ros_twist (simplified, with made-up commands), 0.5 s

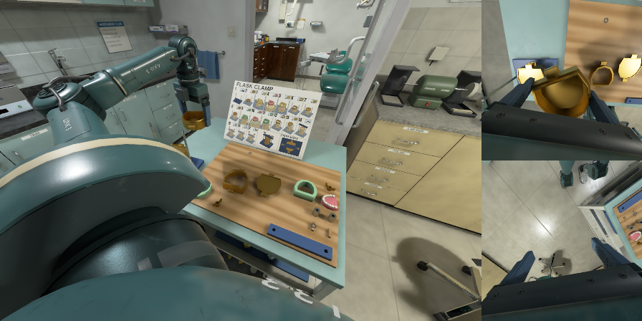R 384 -243 326, 0 0 -100, 0 100 0, 110. L 316 597 236, 0 0 -100, 28 -96 0, 101. Base. Head 50 40. Camera 84 66 515, 48 59 -65, 77 -64 0

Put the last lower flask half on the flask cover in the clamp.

right_twist: {linear: {x: 0.000, y: 0.000, z: 0.000}, angular: {x: 0.00, y: 0.00, z: 0.00}}
right_gripper: {position: 0.110}
left_twist: {linear: {x: -0.142, y: 0.140, z: -0.039}, angular: {x: 0.01, y: 0.01, z: -0.65}}
left_gripper: {position: 0.090}
cmd_vel: {linear: {x: 0.000, y: 0.000}, angular: {z: 0.000}}
head: {pan: 0.00, tilt: 0.00}
